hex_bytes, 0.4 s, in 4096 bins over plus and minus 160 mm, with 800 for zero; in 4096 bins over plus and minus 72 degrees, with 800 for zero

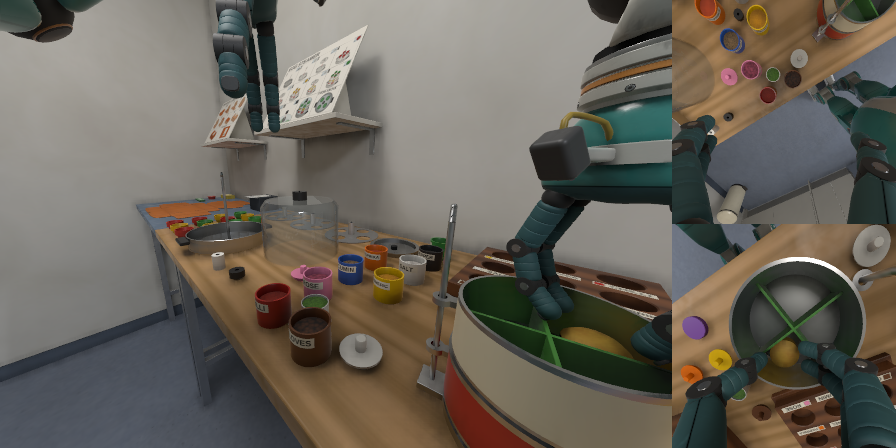R 198 109 148, 2 100 -6, -33 6 94, 35, tips 0 -27 145, 12 23 146, -12 26 147. L -84 -58 253, -1 100 0, 16 0 -99, 126, tips 0 82 142, 12 -81 143, -12 -81 142. Base. Head 46 14. Camera 228, 0 25 97, 100 0 0

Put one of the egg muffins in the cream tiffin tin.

7FE7EB603800800800B618007F280280081980C800800800800800800800800800000800800800800800800800800800800800800800800
